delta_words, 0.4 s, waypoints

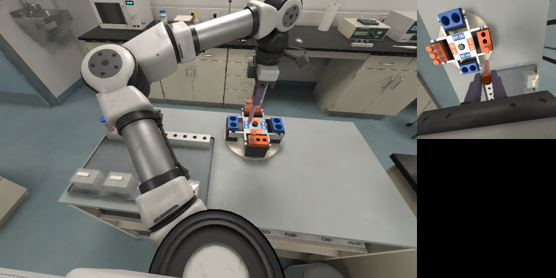R 154 313 431, 0 100 0, -7 0 -100, 20. Base. Head 6 50. Camera 610, 0 77 64, 100 0 0

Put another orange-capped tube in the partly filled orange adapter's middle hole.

R right 50 down 35 near 9 tipaway 0 close 20 B500500500
